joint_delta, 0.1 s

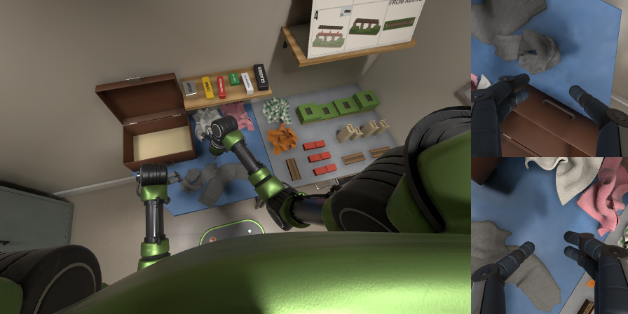R joints -22 6 95 20 -98 67, 514 -52 121, 39 -15 -91, 61 -69 38, 40, tips 0 -29 146, 12 28 146, -12 27 147. L joints -7 -18 119 -24 -101 -65, 390 198 131, 29 -24 -93, -26 91 -32, 54, tips 0 36 145, 12 -35 146, -12 -35 147. Torso joints 756. Base. Camera 91 -14 939, 40 -10 -91, -24 -97 0

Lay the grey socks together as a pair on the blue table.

R492501498516500527499t500501500i500499500m500499500 L506501500505500495501t500499500i500500500m500500500
